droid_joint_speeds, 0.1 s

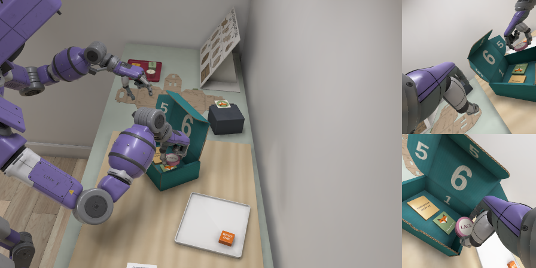R joints 71 30 -34 102 36 -89 26, 583 -144 129, 0 0 -100, 98 21 0, 30, tips 15 15 124, 15 74 125, 6 45 62, -10 43 55. L joints 55 41 -14 110 58 -62 -4, 575 184 180, 35 -23 -91, -76 50 -42, 37, tips 15 -11 124, 15 -83 125, 6 -43 74, -10 -40 66. Torso joints 445. Base. Camera 129 -1167 1038, 38 72 -58, 91 -40 10

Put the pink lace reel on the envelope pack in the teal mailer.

[0.12, -0.49, -0.29, -0.17, -0.36, -0.08, 0.26, 0.85, 0.000, 0.000, 0.000, 0.000, 0.000, 0.000, 0.000, 0.000, 0.000, 0.000, 0.000, 0.000, 0.00, 0.00, 0.00, 0.00, 0.00, 0.00, 0.00, 0.61, 0.000, 0.000, 0.000, 0.000, 0.000, 0.000, 0.000, 0.000, 0.000, 0.000, 0.000, 0.000, 0.000, 0.000, 0.000, 0.00]
